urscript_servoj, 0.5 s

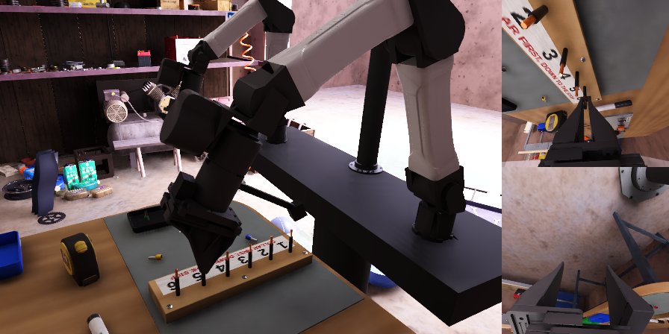R joints -6 -2 129 33 81 -28, 348 -323 38, 35 13 -93, -40 92 -3, 75. L joints 4 20 102 29 90 0, 490 267 55, 49 -4 -87, 8 100 0, 8. Camera 621 687 382, -40 -84 -38, -90 43 1
servoj([-0.1066, -0.0426, 2.2600, 0.5735, 1.4051, -0.4924]) # right
rq_move(0) # right
servoj([0.0764, 0.3481, 1.7733, 0.5086, 1.5684, -0.0061]) # left
rq_move(227) # left

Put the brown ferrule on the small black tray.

servoj([0.1175, 0.3261, 1.6858, 0.6193, 1.5686, -0.0064]) # left
rq_move(240) # left
